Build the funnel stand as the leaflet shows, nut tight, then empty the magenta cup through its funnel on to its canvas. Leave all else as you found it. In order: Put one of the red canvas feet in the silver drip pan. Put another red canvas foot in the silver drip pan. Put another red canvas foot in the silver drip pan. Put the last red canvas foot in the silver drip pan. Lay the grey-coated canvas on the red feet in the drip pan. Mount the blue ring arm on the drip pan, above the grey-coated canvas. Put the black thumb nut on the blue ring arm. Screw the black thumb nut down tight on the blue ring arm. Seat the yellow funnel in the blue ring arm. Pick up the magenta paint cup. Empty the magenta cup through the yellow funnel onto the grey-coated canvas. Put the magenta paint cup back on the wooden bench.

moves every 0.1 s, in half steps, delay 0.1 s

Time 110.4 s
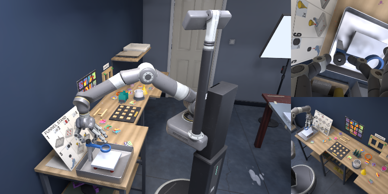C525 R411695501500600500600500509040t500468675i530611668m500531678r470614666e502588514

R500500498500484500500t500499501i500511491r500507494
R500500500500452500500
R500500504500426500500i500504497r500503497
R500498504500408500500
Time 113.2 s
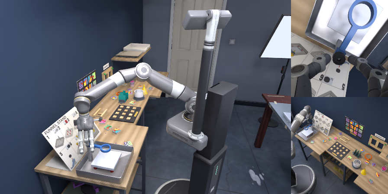C525 R411695501500600500532500405041t500467676i530625657m500531678r470617664e496596543

R502498500500406500500r500505496e496514518
R502500498500412500500r500505496e494522526
R500502502500424500500r500505496
R500500502500448500500r500504496
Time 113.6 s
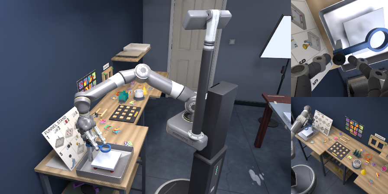C525 R411695501500600500585500448041t500467676i530625657m500531678r470622660e495600547

R500498500500476500500
Rr500503497
R500500500
Rr500505496
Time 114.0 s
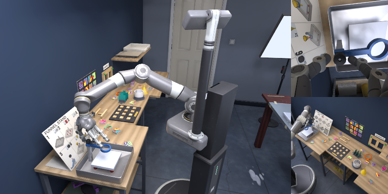C525 R411695501500600500593500464041t500467676i530625657m500531678r470622660e494601548

hold
Rt500504500m500498501r500502498
Rt500506500m500496501
R502500500m500496500
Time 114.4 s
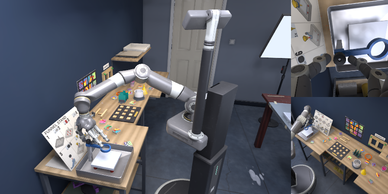C525 R411695501500600500593500463039t500468676i530625657m500530678r470625657e494601548

Rt500506500m500494500
Rt500506500m500494500
Rt500501500m500495500
Rt500504498m500495498
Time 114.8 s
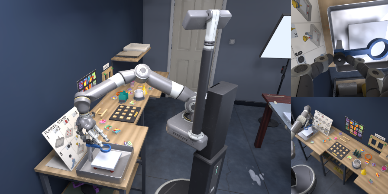C525 R411695501500600500593500463029t500473677i530625657m500524679r470625657e494600548

Rt500514495i500497503m500481493r500495504
Rt500523490i500493506m500468485r500493506
Rt500527489i500492507m500463482r500493506
R502498500500504500500i500492506r500492506
R502498498500526500500i500492506r500492506
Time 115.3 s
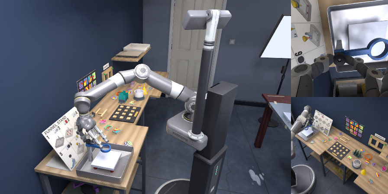C525 R411695501500600500593500463024t500475675i530618663m500522677r470618663e494601548

R502498498500554500500i500492506r500492506e500498498
R502498498500576500500i500492505r500492505
R500498498500590500500i500493504r500492505
R500498498502596500500r500492504
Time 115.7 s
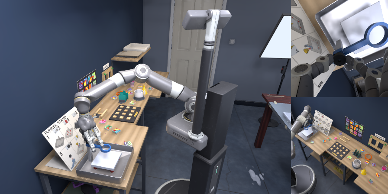C525 R411695501500600500567500426024t500475675i530608670m500522677r470608670e494600547

R500498496502598500500i500494503r500492504e505494492
R500498496500598502500i500493504r500493503
R500498498500598502500i500493504r500493503
R500498498500598500500
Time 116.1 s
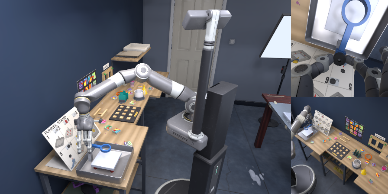C525 R411695501500600500497500400024t500475675i530601674m500522677r470598674e495598545

R500498498500598500500
R500498498500598500500
R500498498500600500500e503494490
R498498498500598500500
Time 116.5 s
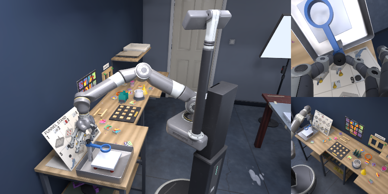C525 R411695501500600500428500430024t500475675i530598676m500522677r470595676e496596542

R498498498500598500500
R500498500500598502500
R500498500500598502500
R498496500500598500500
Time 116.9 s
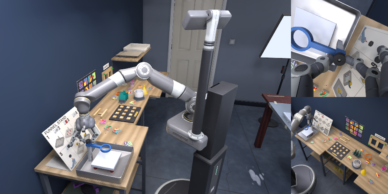C525 R411695501500600500400500499024t500475675i530598676m500522677r470595676e497594539

R498496500500598500500e501494488
R500498500500598500500
R500496500500598500500
R500496500500600500500
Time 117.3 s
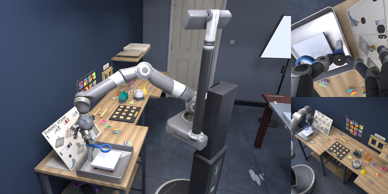C525 R411695501500600500427500569024t500475675i530598676m500522677r470595676e497593536

R500498500500600502500
R500498500500598500500
R500496500500598500500e503496484
R500496500500598500500
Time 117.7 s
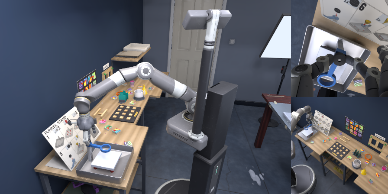C525 R411695501500600500496500600024t500476675i530598676m500522677r470595676e498591531

R500496500500596500500
R500496500500584500500
R500496500500568500500
R500496500500540500500
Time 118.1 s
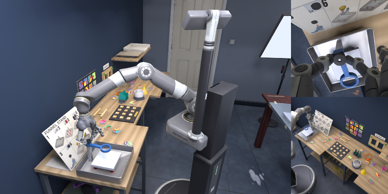C525 R411695501500600500560500580024t500476675i530598676m500522677r470595676e499590527

hold
R500496502500502502500
hold
hold
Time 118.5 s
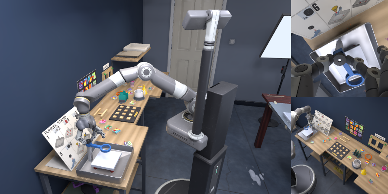C525 R411695501500600500569500572024t500476675i530598676m500522677r470595676e500589526

Rt500521492i500499500m500468486
Rt500509497m500486495
Rt500499500i500501500m500501500
Rt500498500i500501500m500502500
R502498500t500497500m500502500
R502500500t500496500m500503500
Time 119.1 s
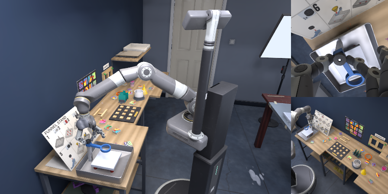C525 R411695501500600500569500572028t500474676i530598676m500525678r470595676e500589526

Rt500494500i500511494m500505500r500512494
Ri500515491r500517491
Ri500514491r500517490
Ri500512492r500516489
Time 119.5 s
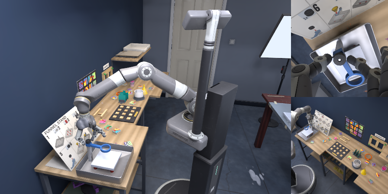C525 R411695501500600500569500572038t500468676i530607671m500529678r470605671e500589526

R502500500500498500500i500512491m500501500r500513490
R500500500500476500500i500510492r500510492
R500498500500446500500i500507494
R500500500500422500500
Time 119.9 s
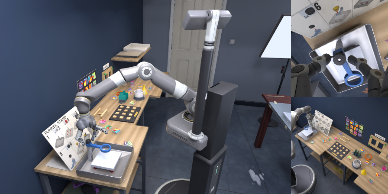C525 R411695501500600500563500577041t500467676i530621660m500531678r470622659e500589526

R500500500500406500500e494508526
R500500502500400500500
R500500502500400500500
R500500500500400500500
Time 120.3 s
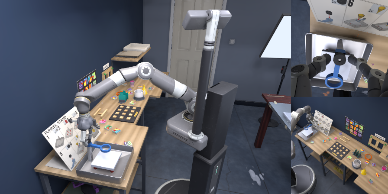C525 R411695501500600500500500600041t500467676i530624657m500531678r470624657e499590531

R500498500500400500500
R500498500500398500500
R500500500500400500500e494512522
R500500498500400500500
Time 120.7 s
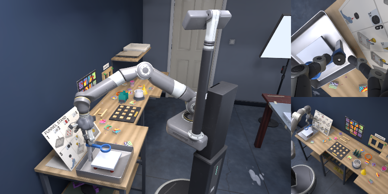C525 R411695501500600500429500571041t500467676i530624657m500531678r470624657e498592535

R500500500500400500500
R500500500500400500500
R500500500500404500500
R500500500500404500500
